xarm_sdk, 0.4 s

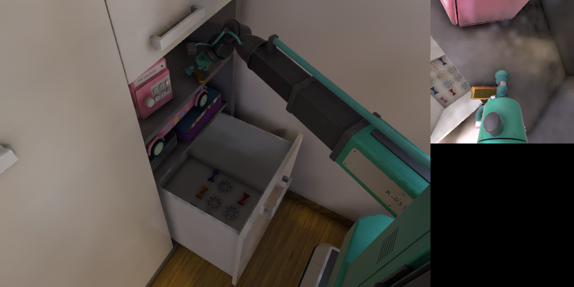R 278 804 22, -29 66 -70, 29 75 59, 40. Camera -333 331 612, 54 33 -77, 52 -85 0
arm.set_servo_cartesian([277.6, 804.0, 21.7, 139.7, -24.2, 178.4])
arm.set_gripper_position(850)

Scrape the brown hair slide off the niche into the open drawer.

arm.set_servo_cartesian([286.9, 789.0, 10.7, 147.0, -18.5, 181.8])
